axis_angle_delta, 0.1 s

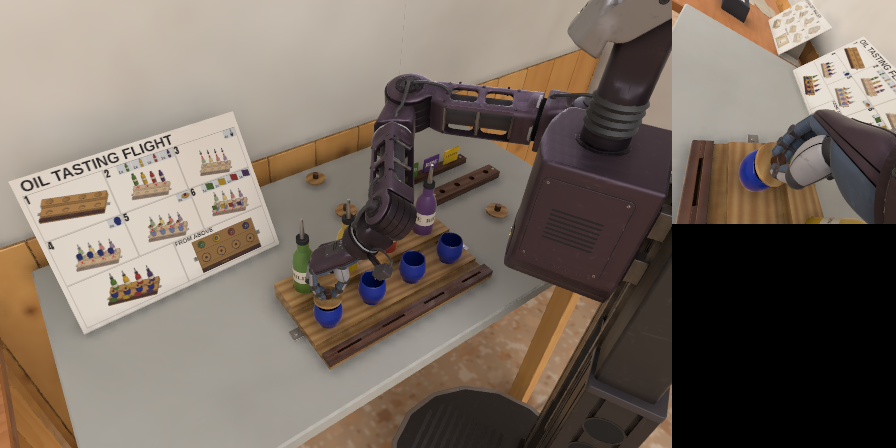R 372 186 96, 0 0 -100, 90 44 0, 7, tips 12 29 104, 20 48 105, 5 49 105, -9 36 47, -18 35 42. Base. Camera 62 672 766, 39 -64 -66, -86 -52 0

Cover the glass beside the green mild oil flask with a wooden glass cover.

position: 0.0 0.1 -0.6; gripper: 0.0; thumb: 0.2 0.9 -0.3; index: -0.1 -0.6 -0.2; middle: 0.0 -0.4 -0.2; ring: 0.0 -0.1 0.0; little: 0.0 0.0 0.0
